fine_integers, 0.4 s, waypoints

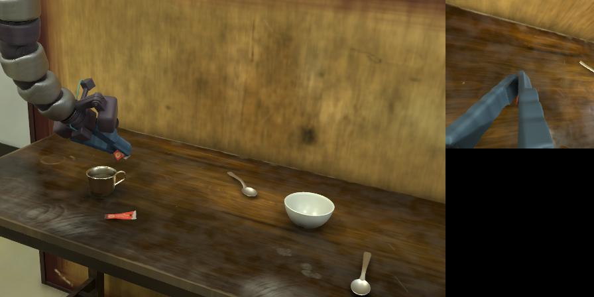R 546 474 46, 69 32 -65, 68 -60 43, 1. Camera 306 -834 592, 34 86 -37, 94 -34 6
54612,47376,4571,24284,13763,12770,84

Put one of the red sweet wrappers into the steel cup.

54600,47390,14382,24260,13863,12767,42
